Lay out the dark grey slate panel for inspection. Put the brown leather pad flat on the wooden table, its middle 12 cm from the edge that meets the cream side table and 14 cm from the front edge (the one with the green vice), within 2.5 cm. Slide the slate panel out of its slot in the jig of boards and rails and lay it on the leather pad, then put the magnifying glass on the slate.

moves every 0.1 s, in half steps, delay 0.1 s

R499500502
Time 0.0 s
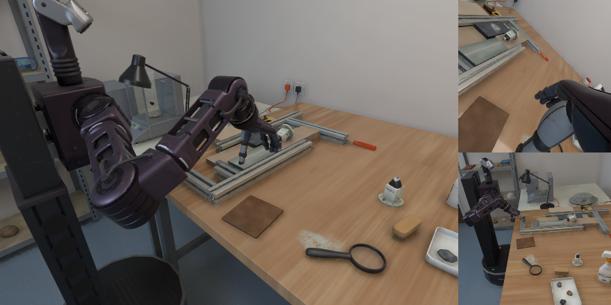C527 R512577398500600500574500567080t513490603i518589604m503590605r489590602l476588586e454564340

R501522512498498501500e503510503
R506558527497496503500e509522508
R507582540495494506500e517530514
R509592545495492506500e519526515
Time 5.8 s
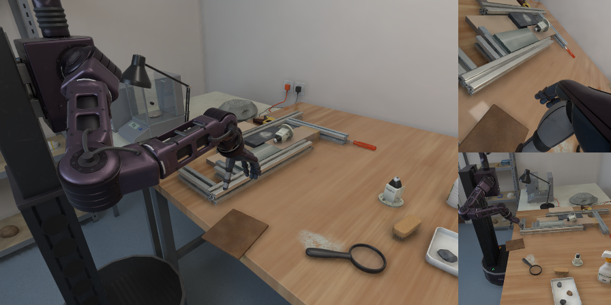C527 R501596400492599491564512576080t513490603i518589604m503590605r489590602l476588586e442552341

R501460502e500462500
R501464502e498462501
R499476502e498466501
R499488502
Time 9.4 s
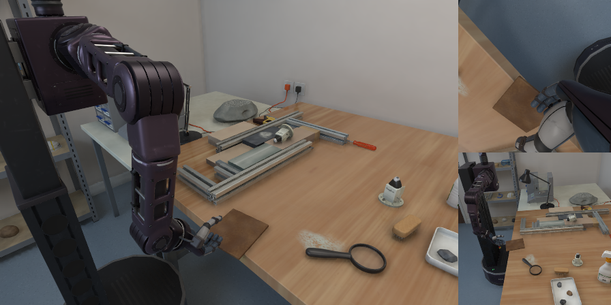C527 R486618374561511579492599493048t513509605i518570606m503570605r490571602l477572592e467523349

R473582487489478505500
R484586494493488504500
R494558500
hold
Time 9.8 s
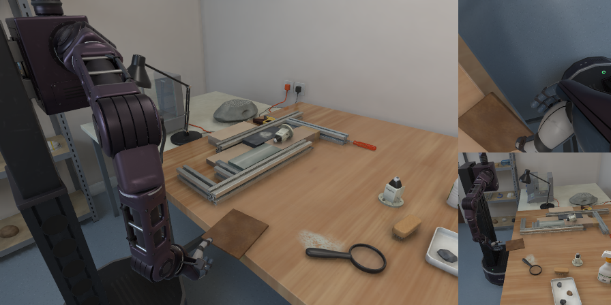C527 R481635371548517586491599485048t513509605i518570606m503570605r490571602l477572592e456538345

hold
R501498504
hold
hold
hold
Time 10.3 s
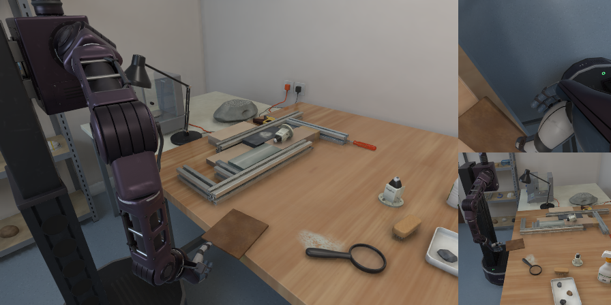C527 R481635371548518586491598485048t513509605i518570606m503570605r490571602l477572592e456538345

R501498502
hold
R501498502
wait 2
R507500517t500505500i500495500m500495500r500495500l500494500
R515500531
R522500539t500505500i500495500m500495500r500495500
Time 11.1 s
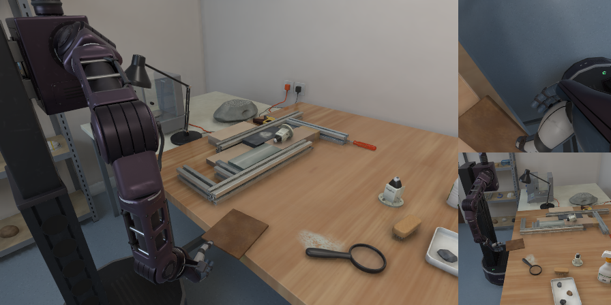C527 R482635373548517586491598485044t513511605i518568606m503568605r490568602l477569592e457538346

R520502540t500504500i500495500m500495500r500495500l500495500
R520502540t500504500i500494500m500495500r500495500l500495500
R517502537t500504500i500494500m500495500r500495500l500495500
R511500524t500504500i500494500m500495500r500495500l500495500
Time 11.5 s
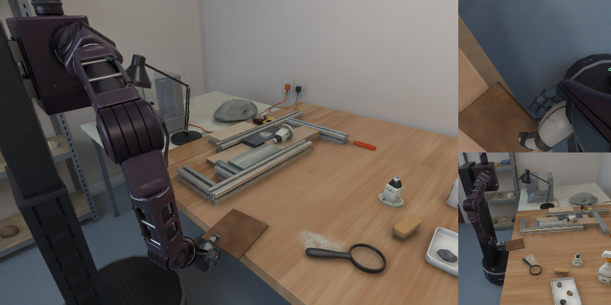C527 R487636382548517586491598485031t513517605i518560606m503561605r490561602l477562592e458539347

Rt500504500i500494500m500495500r500495500l500495500
Rt500504500i500494500m500495500r500495500l500495500
Rt500505500i500494500m500495500r500494500l500495500
Rt500505500i500494500m500495500r500495500l500495500
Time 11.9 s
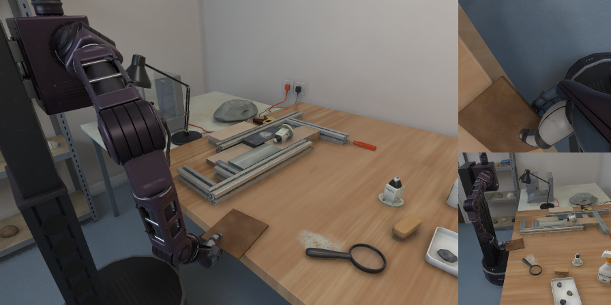C527 R487636383548518586491598485020t513521605i518553606m503555605r490555602l477556592e459539347

Rt500505500i500494500m500495500r500494500l500495500
Rt500505500i500494500m500495500r500494500l500495500
Rt500505500i500493500m500495500r500494500l500495500
Rt500505500i500493500m500495500r500494500l500495500
